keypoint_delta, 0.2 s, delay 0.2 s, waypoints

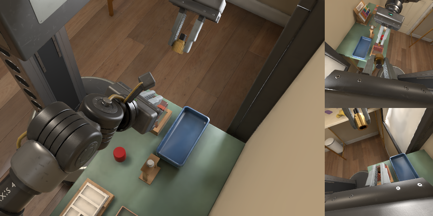R 11 622 355, 47 64 60, 79 0 -61, 10. L 67 558 460, -36 64 -68, -89 -1 46, 26. Camera 1597, 4 88 47, 100 -5 0

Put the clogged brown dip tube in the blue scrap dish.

R501439500509499493493499506 L500500500509500496491500505
